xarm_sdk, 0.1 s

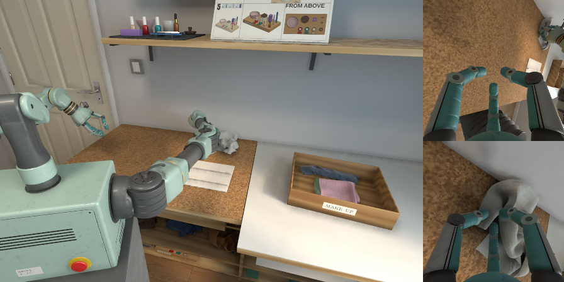R 734 -539 23, 46 -47 -75, -53 -83 19, 23, tips 0 -19 147, 17 10 147, -16 10 147. L 634 32 173, 17 -59 -79, 36 -71 61, 30, tips 0 23 147, 20 -12 147, -20 -11 147. Base. Camera -455 -295 666, 86 -16 -47, -18 -98 1
right.set_servo_cartesian([733.7, -538.9, 23.3, 165.7, -38.8, -23.5])
right.set_gripper_position(137)
right.move_thumb(0.0, -19.2, 146.8)
right.move_index(17.4, 10.1, 146.9)
right.move_middle(-16.4, 9.8, 146.6)
left.set_servo_cartesian([634.1, 32.3, 172.8, 142.4, 5.2, 22.6])
left.set_gripper_position(181)
left.move_thumb(0.0, 23.1, 146.7)
left.move_index(20.0, -11.6, 146.9)
left.move_middle(-20.2, -11.5, 146.8)
base.move(0.0, 0.0, 0.0)

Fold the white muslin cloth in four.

right.set_servo_cartesian([732.5, -538.3, 22.0, 165.7, -38.8, -23.5])
right.set_gripper_position(83)
right.move_thumb(0.0, -14.2, 146.8)
right.move_index(12.4, 7.1, 146.9)
right.move_middle(-12.4, 6.8, 146.6)
left.set_servo_cartesian([634.2, 32.5, 172.7, 142.4, 5.1, 22.6])
left.set_gripper_position(183)
left.move_index(20.5, -12.4, 146.8)
left.move_middle(-20.4, -11.5, 146.8)
base.move(0.0, 0.1, 0.0)
